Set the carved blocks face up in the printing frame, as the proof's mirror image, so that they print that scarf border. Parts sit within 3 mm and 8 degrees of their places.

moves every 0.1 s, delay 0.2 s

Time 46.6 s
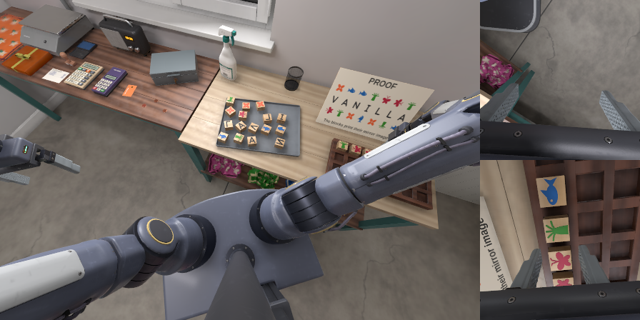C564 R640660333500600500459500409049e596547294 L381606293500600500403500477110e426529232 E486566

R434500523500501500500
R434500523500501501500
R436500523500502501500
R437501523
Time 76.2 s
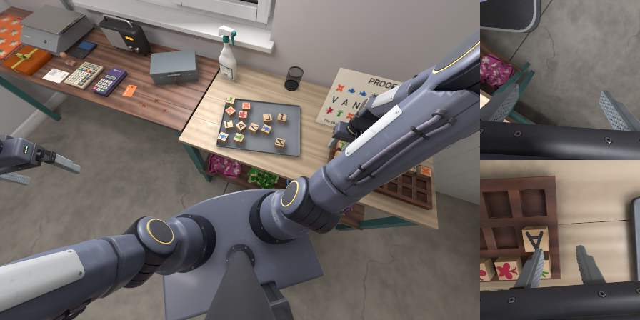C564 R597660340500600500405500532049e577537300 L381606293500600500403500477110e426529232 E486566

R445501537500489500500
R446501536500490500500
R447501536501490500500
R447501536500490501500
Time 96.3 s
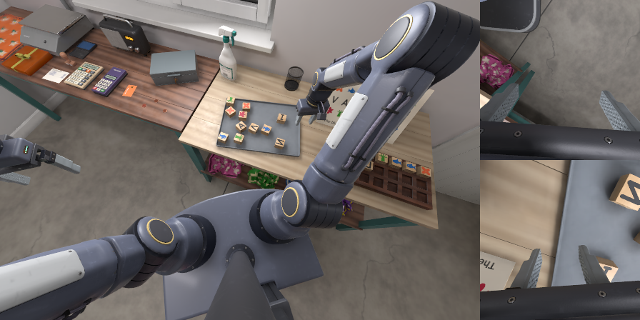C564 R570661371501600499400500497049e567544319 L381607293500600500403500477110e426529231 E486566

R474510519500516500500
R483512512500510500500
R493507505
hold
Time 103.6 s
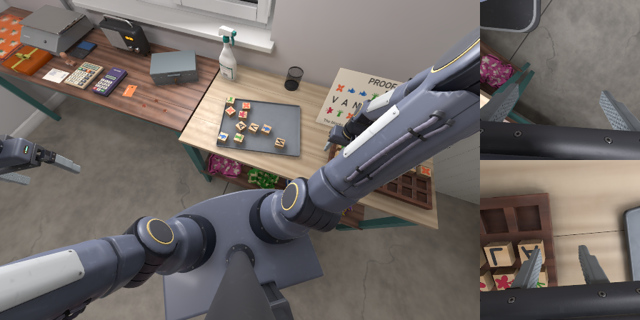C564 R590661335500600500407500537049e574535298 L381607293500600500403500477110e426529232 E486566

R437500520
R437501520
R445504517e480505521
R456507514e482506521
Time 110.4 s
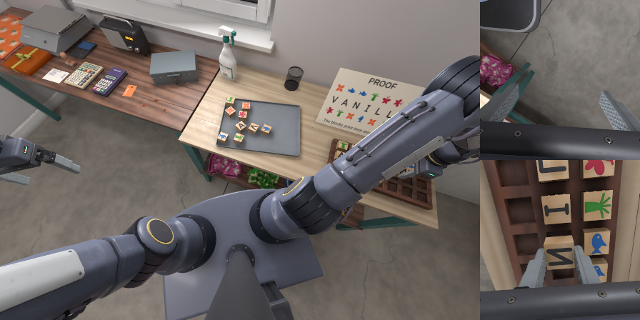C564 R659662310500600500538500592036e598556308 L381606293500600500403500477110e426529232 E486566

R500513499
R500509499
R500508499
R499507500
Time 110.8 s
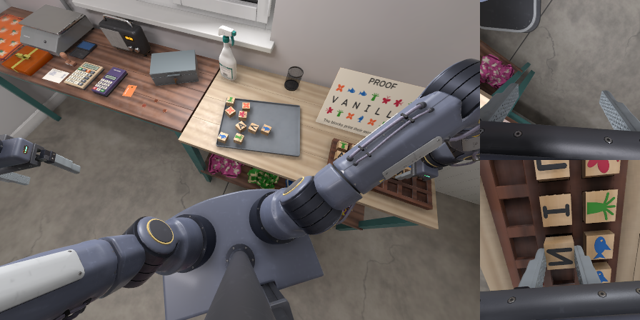C564 R659666310500600500538500592036e599558309 L381606293500600500403500477110e426529232 E486566

R499506500
R499504500500500500510
R500502499500500500506
hold
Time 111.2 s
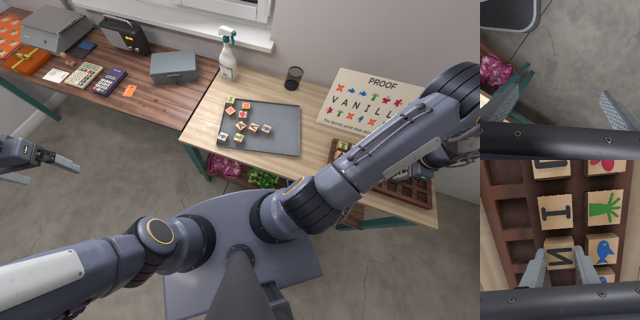C564 R659670310500600500538500592036e600560309 L381606293500600500403500477110e426529232 E486566

hold
R499498500
R499489500
R499480500
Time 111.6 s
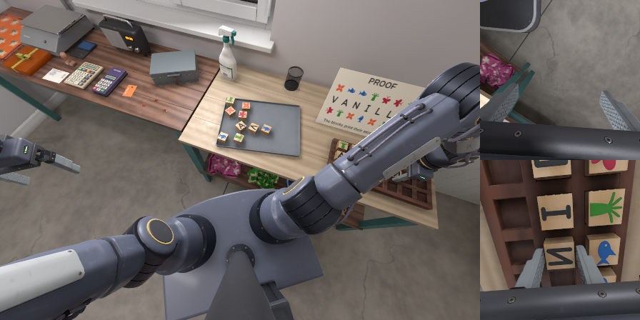C564 R659670310500600500538500592042e600560309 L381606293500600500403500477110e426529232 E486566

R495476501500499500500
R488477503500497500507
R476484508500491500500
R463490514500483500500
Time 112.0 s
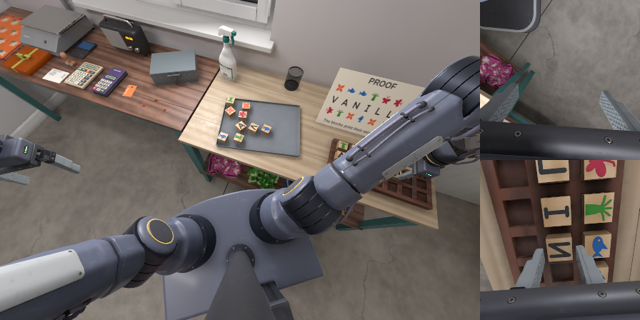C564 R657662311500600500537500593042e596554308 L381606293500600500403500477110e426529232 E486566

R451496518500477500500
R443498521500473500500
R440500522500471500500
R440500522500471501500
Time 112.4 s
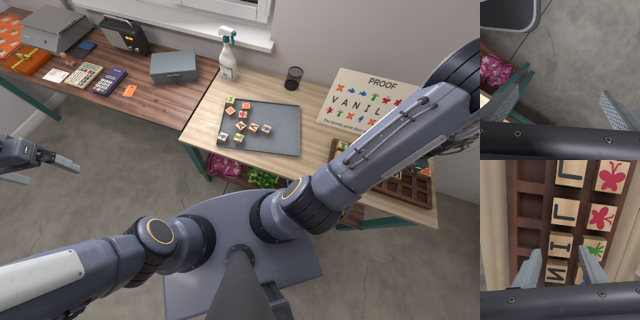C564 R639659318500600500508500600049e586544304 L381606293500600500403500477110e426529232 E486566

R439500523500471501500
R440500523500471500500
R441501522500472500500
R440501522500471500500
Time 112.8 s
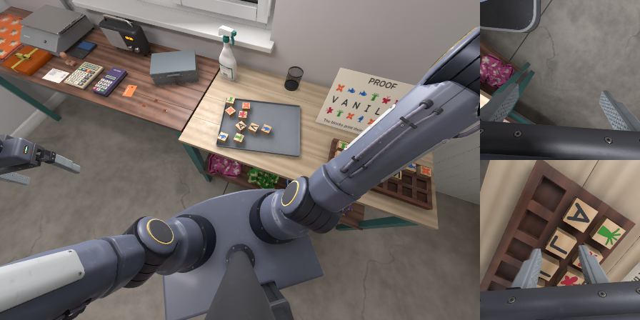C564 R615660328500600500467500594049e578538300 L381606293500600500403500477110e426529232 E486566

R440500522500471501500
R439500523500471501500
R440500523500472500500
R440501522500471500500
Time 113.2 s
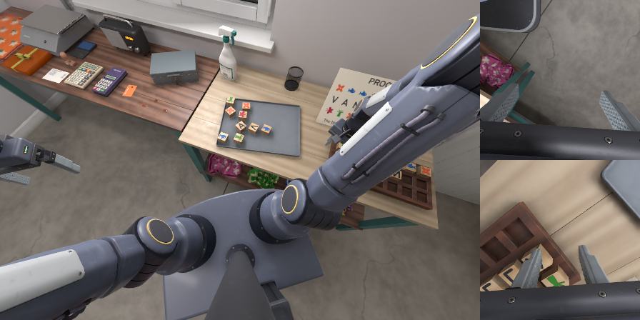C564 R591660338500600500432500573049e572535300 L381606293500600500403500477110e426529232 E486566

R439501522500471501500
R439501522500471501500
R440500522500471500500
R441500522500471500500
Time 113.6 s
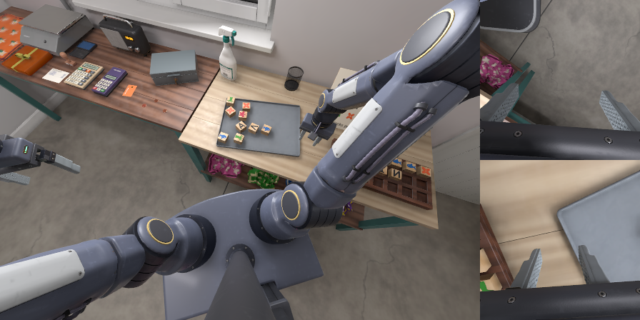C564 R566660348500600500408500540049e566536306 L381606293500600500403500477110e426529232 E486566

R440500523500471501500
R440501523500471501500
R439501523501471501500
R440500522501471501500
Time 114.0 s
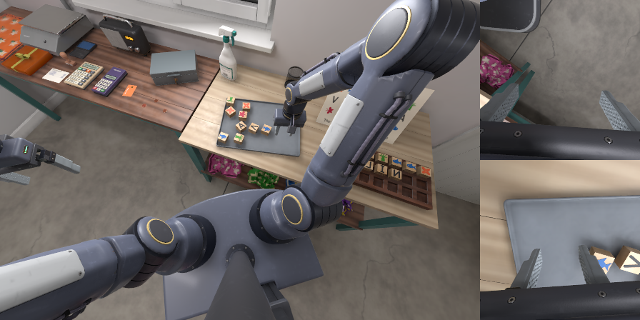C564 R545661357500600499400500505049e560537313 L381606293500600500403500477110e426529231 E486566

R440500522501471501500
R442501521500472500500
R449504518500475500500
R457507515500477500500
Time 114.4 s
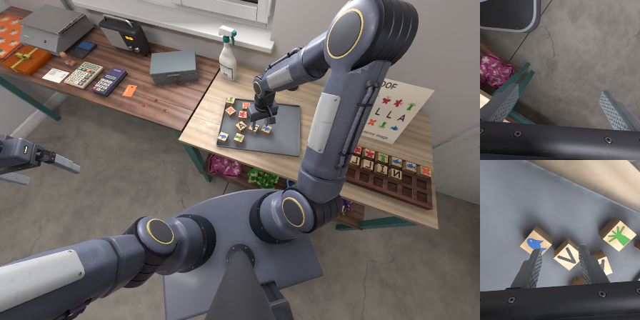C564 R518661368500600500408500460049e547544325 L381606293500600500403500477110e427529231 E486566

R472510511500484501500
R482511508501490501500
R492508504
hold
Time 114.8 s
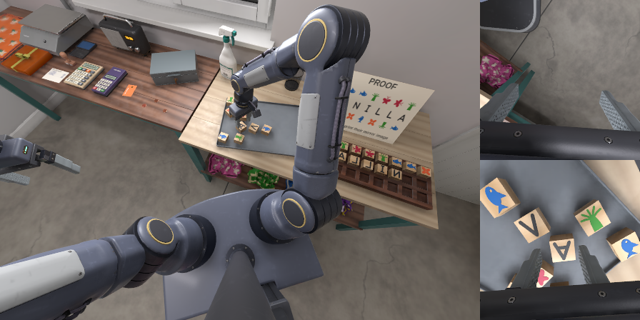C564 R505664373500600499420500440049e541549331 L381607293500600500403500477110e427529231 E486566

R500499499500500500500
hold
hold
hold
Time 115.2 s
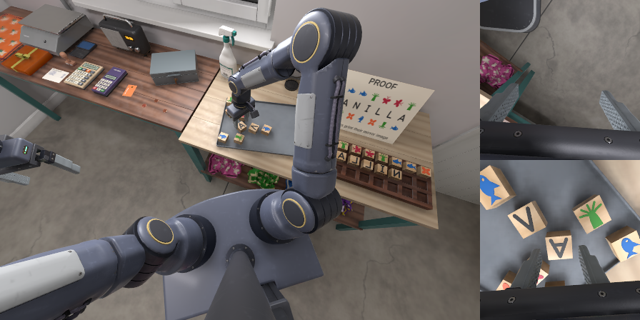C564 R504666373500600500422500438049e539551332 L381606293500600500403500477110e427529231 E486566

hold
R502500499
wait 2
R501499500
hold
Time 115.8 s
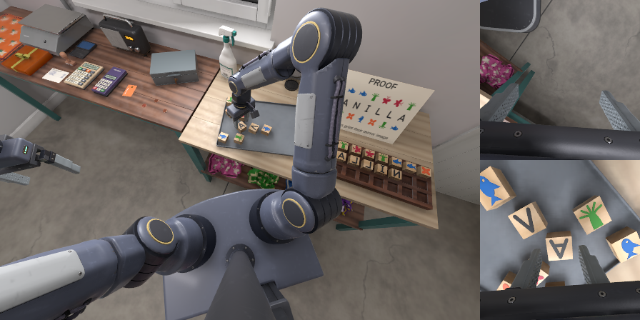C564 R504666373500600500422500438049e539551332 L381606293500600500403500477110e427529231 E486566

hold
R501510499
R501520499
R501518499
R500509500500500500482
R501502500
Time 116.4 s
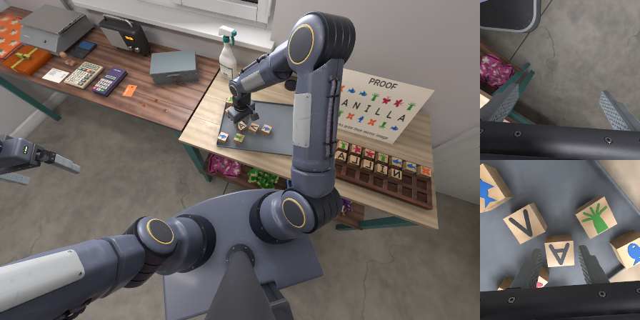C564 R504672373500600500422500438049e538554335 L381607293500600500403500477110e427529231 E486566

hold
hold
hold
hold
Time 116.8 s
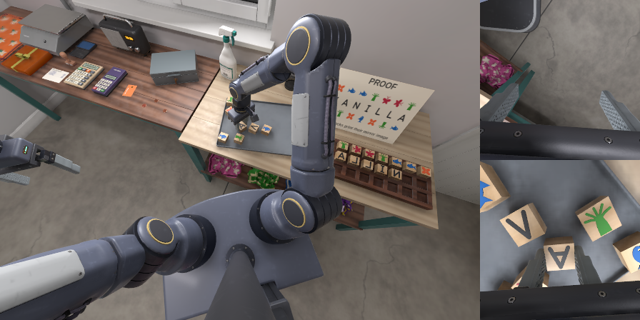C564 R504672373500600500422500438036e538554335 L381606293500600500403500477110e427529231 E486566

R500498499500500500492
R500489499
R500479499
R502471499
R505471498
R515477494500502501504
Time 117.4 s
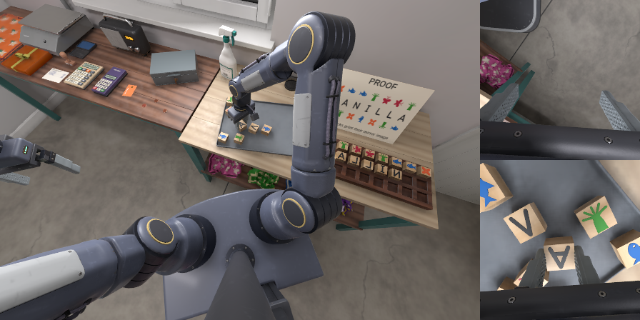C564 R504669373500600500422500438036e539552333 L381607293500600500403500477110e427529231 E486566

R527485489500505501500
R542492484500508500500
R551496480500510500500
R559499477500511500500
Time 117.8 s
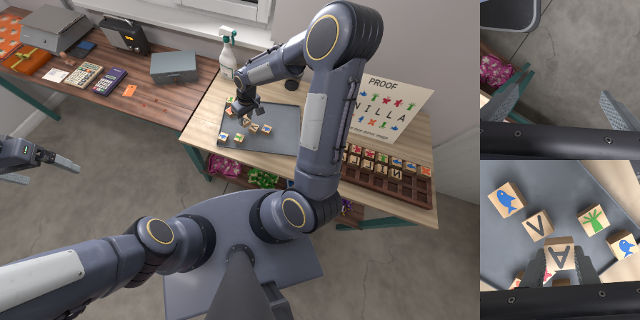C564 R510659371500600500420500440036e545546327 L381607293500600500403500477110e427529231 E486566

R561500476500511500500
R563500476500511499500
R564499475500512499500
R563499475500511500500
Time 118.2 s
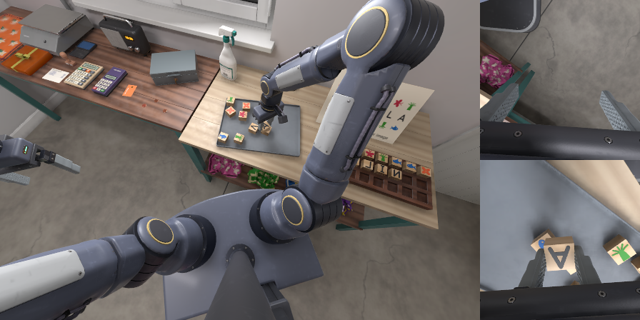C564 R532659362499600500412499453036e557540318 L381606293500600500403500477110e427529231 E486566

R562500476500511500500
R563500476499511500500
R564499475499512499500
R563499475500511499500
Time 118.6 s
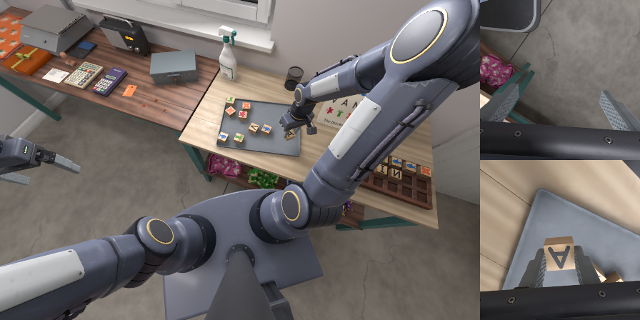C564 R560659351499600500405500469036e570536304 L381606293500600500403500477110e426529232 E486566

R563499475500511499500
R562500476500511500500
R562500476500511500500
R562500476500511499500
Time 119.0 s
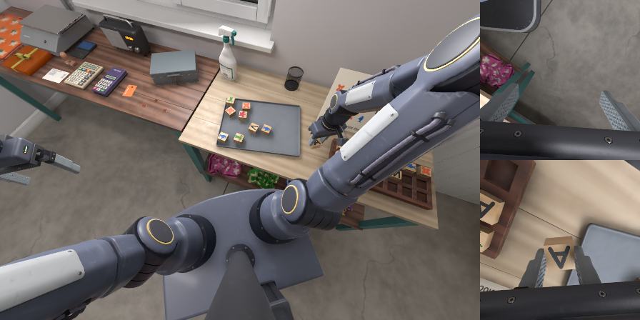C564 R586659340500600500401500485036e575535297 L381606293500600500403500477110e426529232 E486566

R563499475500511499500
R563499475500511500500
R563499475500511500500
R564500475500511499500
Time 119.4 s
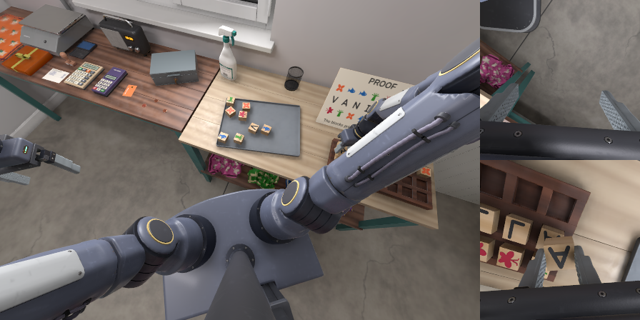C564 R608659331500600500400500499036e579537296 L381606293500600500403500477110e426529232 E486566

R564500475500511499500
R562499476500511500500
R563499476500512500500
R562499476500511499500
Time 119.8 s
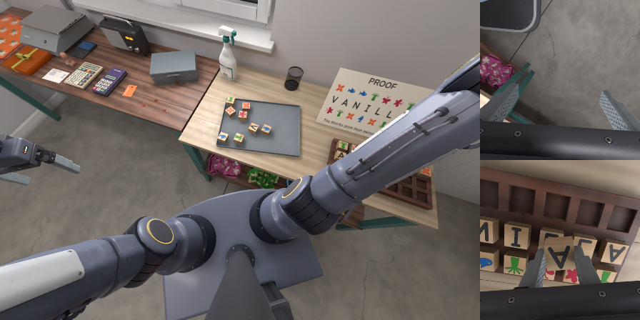C564 R637659319500600500401500516036e590544298 L381606293500600500403500477110e426529232 E486566

R560500476500511499500
R553502479500510499500
R541505484500508500500
R527507489500505499500
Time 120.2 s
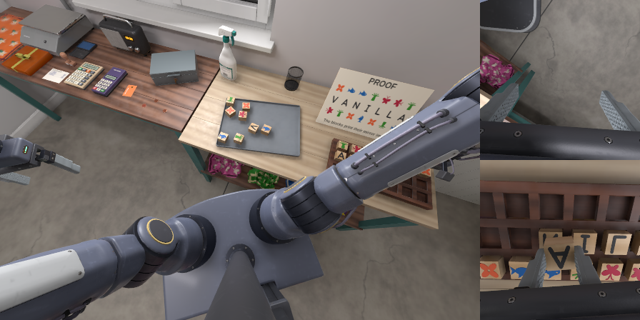C564 R659659310500600500405500530036e599552299 L381606293500600500403500477110e426529232 E486566

R517508493500503499500
R507505497500502499500
R502501499500501500500
R499499499
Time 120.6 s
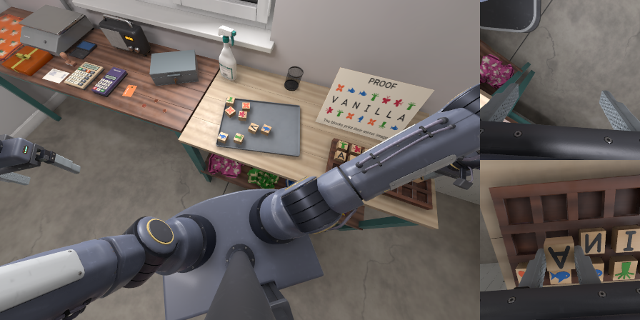C564 R672662305500600500408500538036e607561299 L381606293500600500403500477110e426529232 E486566

hold
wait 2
R498499500
hold
hold
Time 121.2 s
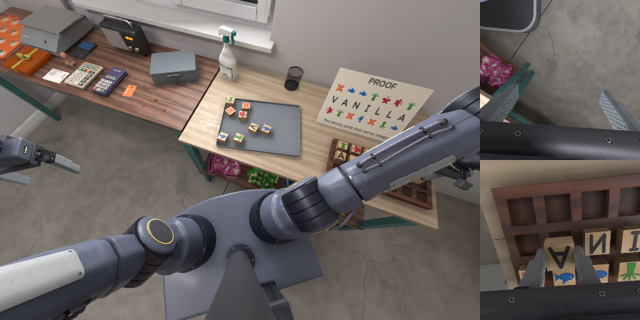C564 R672662305500600500408500539036e607561299 L381606293500600500403500477110e426529232 E486566

R499499500
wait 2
R499505499
R499512500
R499514500
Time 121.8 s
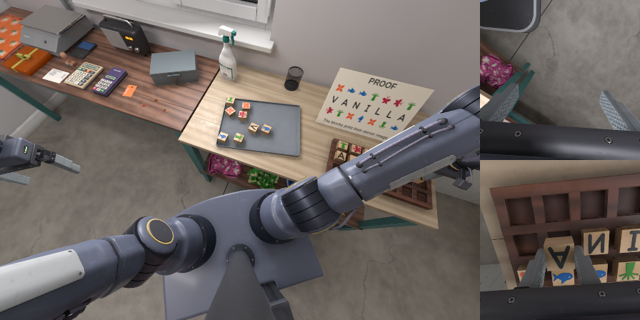C564 R672662305500600500408500539036e607561299 L381606293500600500403500477110e426529232 E486566

R500511500
R500509499
R500508499
R499506500
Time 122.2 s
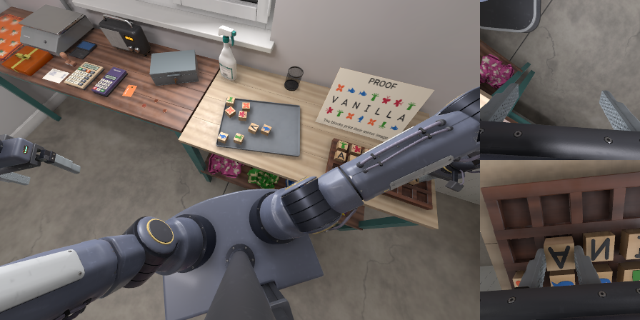C564 R672668305500600500408500539036e609564300 L381606293500600500403500477110e426529232 E486566

R499504500500500500510
R499501500500500500506
hold
hold
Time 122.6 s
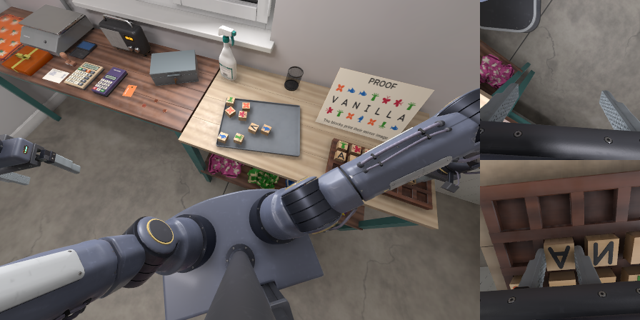C564 R672670305500600500408500539037e609565300 L381606293500600500403500477110e426529232 E486566

R499498499
R499490499
R499480500
R495475502500501500500
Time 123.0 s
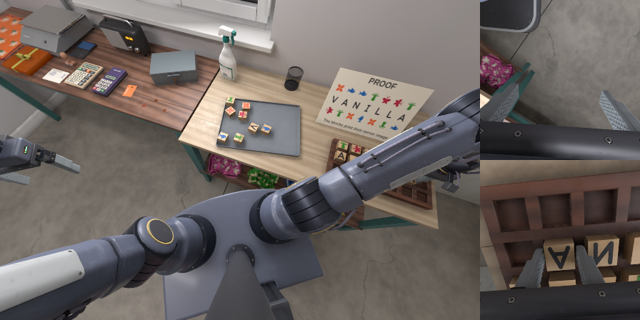C564 R672669305500600500408500539042e609564300 L381606293500600500403500477110e426529232 E486566

R488477504500502500507
R474483510500507500500
R461490515500512500500
R447495521500516500500
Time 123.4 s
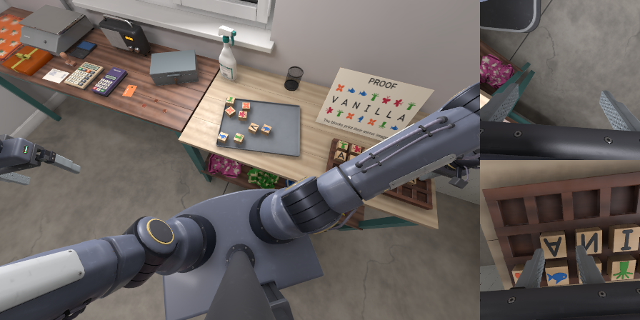C564 R669661307500600500409500541042e605559300 L381606293500600500403500477110e426529232 E486566

R440498523500518500500
R435500526500520500500
R435500525500520500500
R435500526500520500500
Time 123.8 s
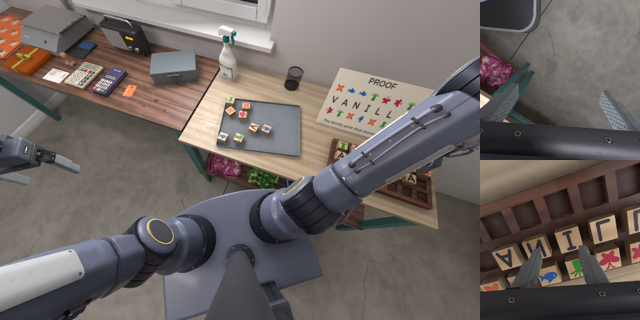C564 R647660316500600500420500561049e594548301 L381606293500600500403500477110e426529232 E486566

R436500525500520501500
R435500526500521501500
R435500526500521501500
R435500526500520500500
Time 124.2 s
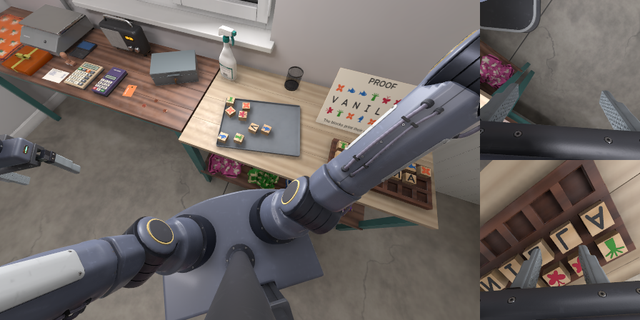C564 R621660327500600500441500580049e582540302 L381606293500600500403500477110e426529232 E486566

R436500525500520500500
R436500526501520500500
R436500526501520501500
R434501526500521501500
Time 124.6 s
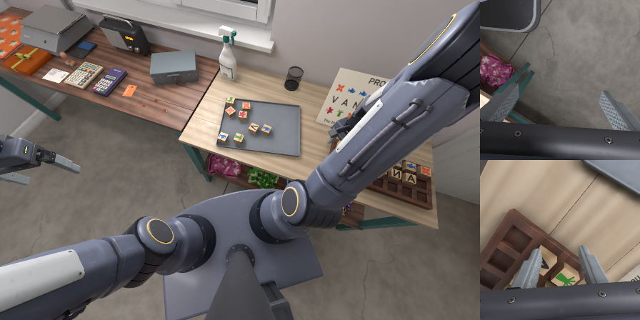C564 R595660338501600500466501594049e571536303 L381606293500600500403500477110e426529232 E486566

R436501525500521501500
R434500526500521500500
R435499526501521500500
R437500525501520501500e460505514
